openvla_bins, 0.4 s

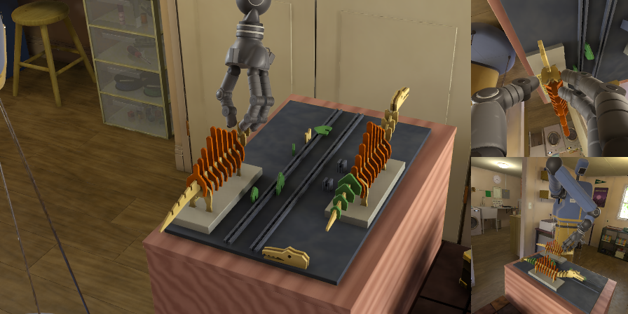R 12 -82 1618, -10 99 12, 69 16 -70, 31, tips 0 -28 177, 15 27 178, -15 25 178. Base. Camera 927, -5 -85 -53

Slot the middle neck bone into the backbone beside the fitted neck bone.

126 107 112 132 150 133 86 128 118 128 128 137 128 128 138 128 128 128 128
